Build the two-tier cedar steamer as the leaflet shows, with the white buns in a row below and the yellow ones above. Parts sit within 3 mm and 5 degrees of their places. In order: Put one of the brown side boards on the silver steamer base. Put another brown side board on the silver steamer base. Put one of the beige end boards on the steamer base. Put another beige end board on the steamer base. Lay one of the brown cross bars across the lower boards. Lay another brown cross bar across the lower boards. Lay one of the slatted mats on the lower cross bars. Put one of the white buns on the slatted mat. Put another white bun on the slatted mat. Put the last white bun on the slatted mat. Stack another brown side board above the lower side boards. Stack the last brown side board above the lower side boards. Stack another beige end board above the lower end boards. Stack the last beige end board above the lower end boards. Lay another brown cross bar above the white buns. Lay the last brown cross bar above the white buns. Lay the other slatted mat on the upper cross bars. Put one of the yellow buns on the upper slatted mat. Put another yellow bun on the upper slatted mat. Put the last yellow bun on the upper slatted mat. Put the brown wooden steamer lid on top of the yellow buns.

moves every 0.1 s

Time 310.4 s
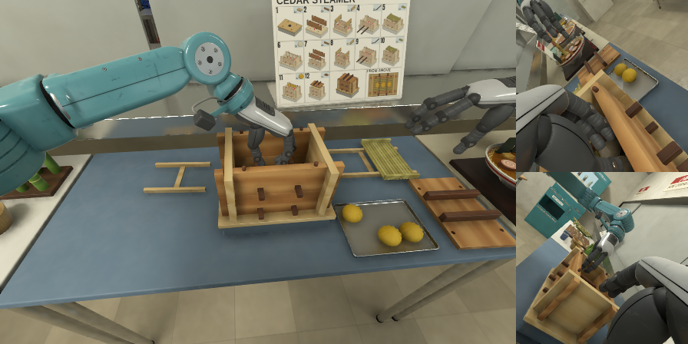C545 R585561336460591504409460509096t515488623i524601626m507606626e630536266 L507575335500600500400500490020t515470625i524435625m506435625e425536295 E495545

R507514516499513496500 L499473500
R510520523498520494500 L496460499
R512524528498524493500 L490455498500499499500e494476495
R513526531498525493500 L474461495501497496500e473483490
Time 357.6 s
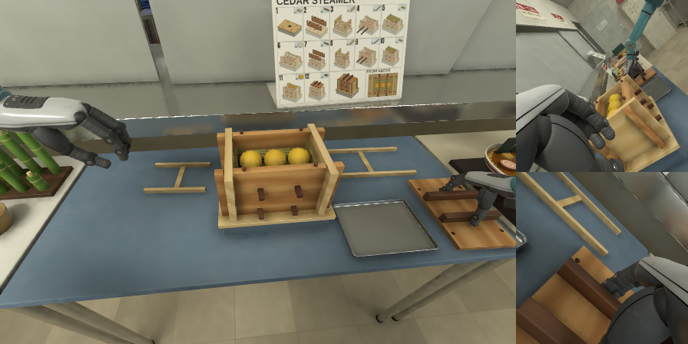C545 R636618341500600500494500600091t515492624i523602626m506595625e636543250 L438561321539591511412541474023t515472625i524434625m506434625e372544248 E495545

Rm500495500
R500501500t500504501i500501500m500498500
Rt500512502i500497501m500495500
Rt500520503i500493502m500492500
Rt500521503i500492502m500490500
R500498500t500519502i500493502m500488500
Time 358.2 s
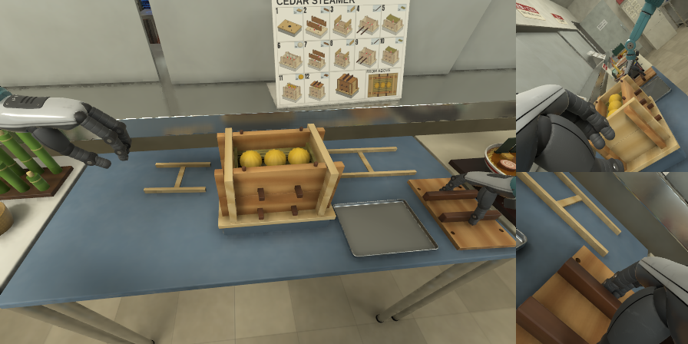C545 R636618341500600500494500600085t515497625i524600626m506594625e636543250 L438561321539591511412541474023t515472625i524434625m506434625e372544249 E495545

R500486501m500488499
R500471501m500487499
R500455500
R500445500
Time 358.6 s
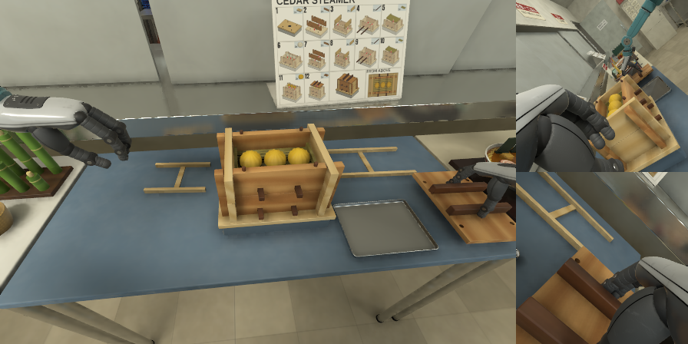C545 R636607341500600500494500600085t515497625i524599626m506594625e636542247 L438561321539591511412541474023t515472625i524434625m506434625e372544248 E495545

R500441500
R498441501500499500500
R491443504500496500500
R480446509500493500500
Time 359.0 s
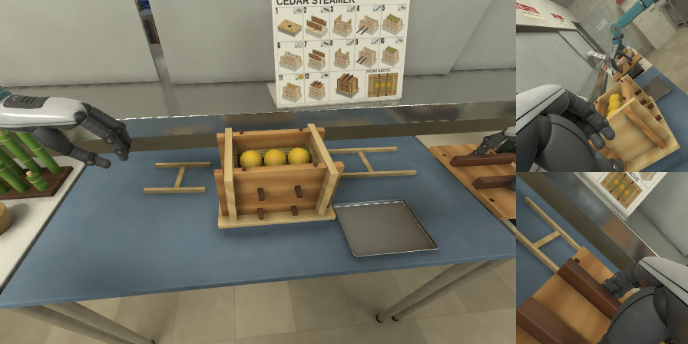C545 R634583341500600500491500600085t515497625i524599626m506594625e636540246 L438561321539591511412541474023t515472625i524434625m506434625e372544249 E495545

R464458516500488500500
R449471522500482500500
R441482525499479500500e490492536
R438488526500478500500e487490538
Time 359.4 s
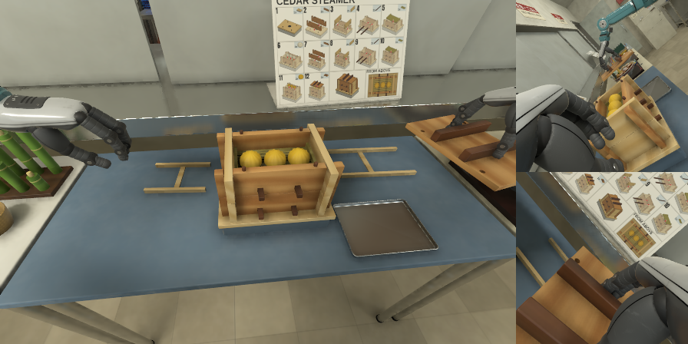C545 R615569349500600500468500595085t515497625i524599626m506594625e633537258 L438561321539591511412540474023t515472625i524434625m506434625e372544248 E495545

R437490525500478500500e483490539
R437490523500478500500
R436489519500477500500
R435489514500476500500
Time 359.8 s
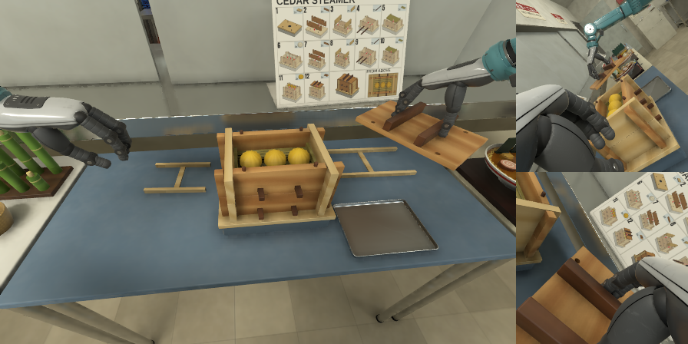C545 R588565359501600500439501579085t515497625i524599626m506594625e625533275 L438561321539591511412540474023t515472625i524434625m506434625e372544248 E495545

R434489509500476501500
R433489504500476500500e471493532
R434489498501476500500e471490528
R434488492501475500500e471492524
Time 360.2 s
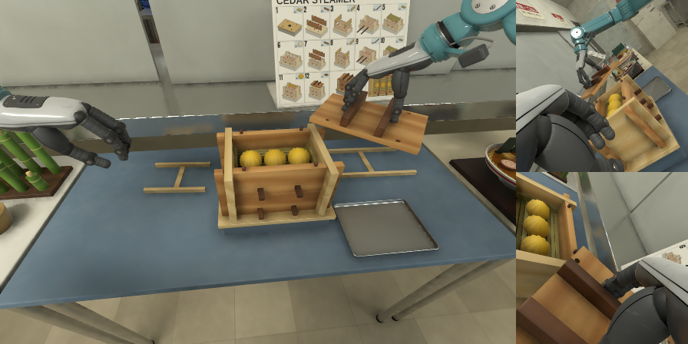C545 R559560360501600500415501552085t515497625i524599626m506594625e612530289 L438561321539591511412540474023t515472625i524434625m506434625e372544248 E495545

R435488485500475501500e470494523
R436490481499476500500e469495521
R437489479500476500500e467495520
R438490477500476500500e464496519
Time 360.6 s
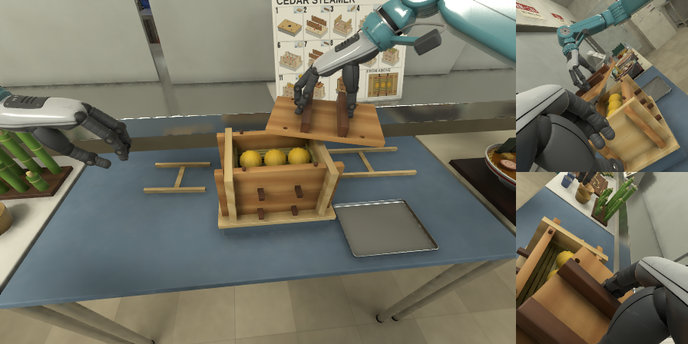C545 R531556353501600500402501518085t515497625i524599626m506594625e598527299 L438561321539591511412540474023t515472625i524434625m506434625e372544248 E495545

R442500478500478501500e465499517
R449511481500481501500e469504514
R468520488500488500500e482509508
R486522495500495500500e495511503
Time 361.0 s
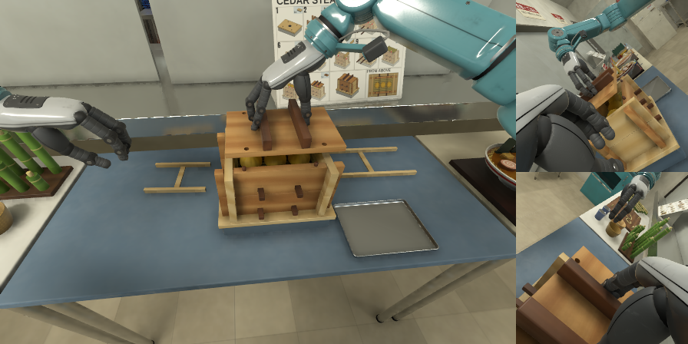C545 R511559345501600500400501491085t515497625i524599626m506594625e586529305 L438561321539591511412541474023t515472625i524434625m506434625e372544248 E495545

R498514499
hold
hold
R500499500t501518501i499493501m500489499
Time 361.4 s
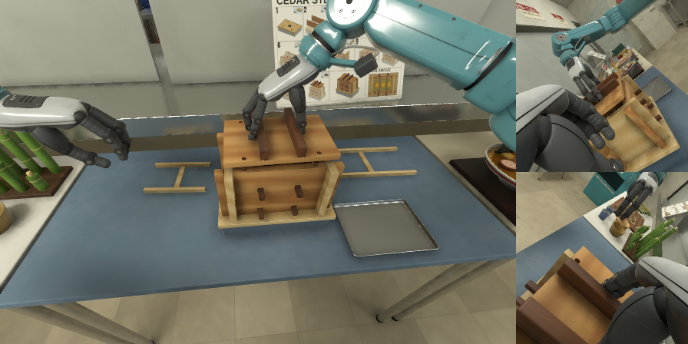C545 R510563344500600500401500490085t515497625i524599626m506594625e586531305 L438561321539591511412541474023t515472625i524434625m506434625e372544248 E495545

hold
R500501500499500501500
R499503500
R499504500
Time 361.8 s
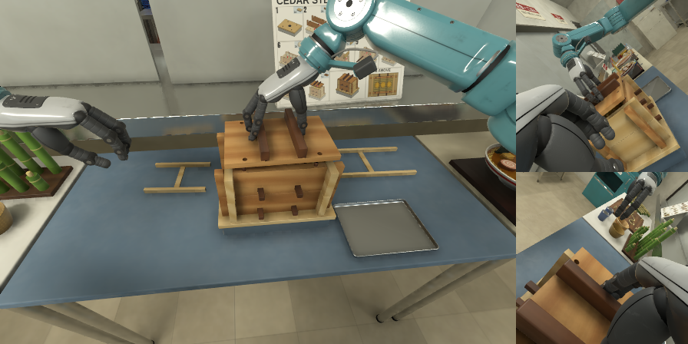C545 R510564345499600500401499490085t515495624i523598627m506592625e586531305 L438561321539591511412541474023t515472625i524434625m506434625e372544248 E495545

R499504499
R500505499
R500505500t501520503i500496501m500492500
R500504500
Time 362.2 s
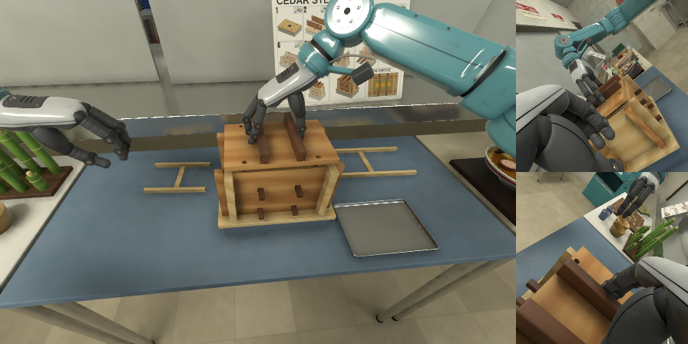C545 R510566344499600500401499490085t515496625i523598627m506592626e586532305 L438561321539591511412541474023t515472625i524434625m506434625e372544248 E495545

R500505500
R500504500500501500500
R500503500i499494501m500489499
R500502499
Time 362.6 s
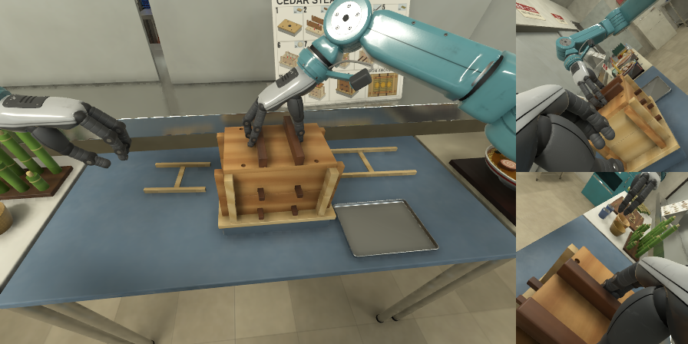C545 R510568344499600499400499491085t515496625i523599626m506593626e587533305 L438561321539591511412541474023t515472625i524434625m506434625e372544248 E495545

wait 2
R500502500t501514502i500496501m500492499
Rt500505501i500499500m500497500
Rt500499500i500501500m500501500
R501502500t500499500i500502499m500502500
R501502500t500499500m500502500
Rm500502500
Rt500499500m500503500
R501500500t501500500
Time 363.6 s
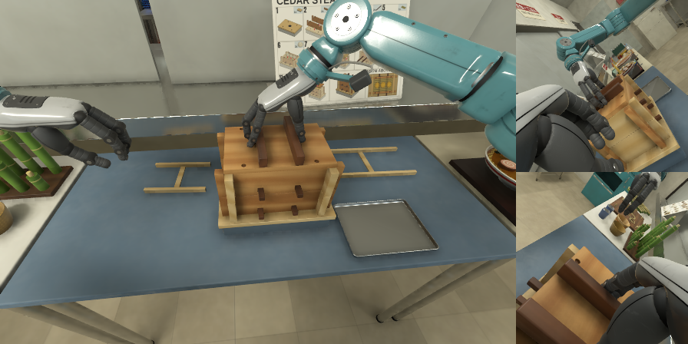C545 R510568344499600499400499491092t515491624i523600626m506596626e587534305 L438561321539591511412541474023t515472625i524434625m506434625e372544248 E495545

R501490500
R502478501i500502499
R505465504498501500500t500501500
R511461507496503500500i501506498m500505500e493479499
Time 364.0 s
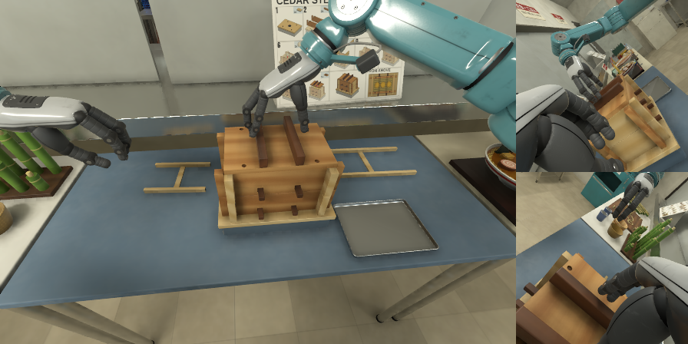C545 R511559345499600498400499491091t516491624i523597627m506598626e585530305 L438561321539591511412541474023t515472625i524434625m506434625e372544248 E495545

R524474516492508500500t500499500i501507498m500507500e497485498
R536491524488512500500e498495499
R543505528485514501500t500498500
R542509527485513501500
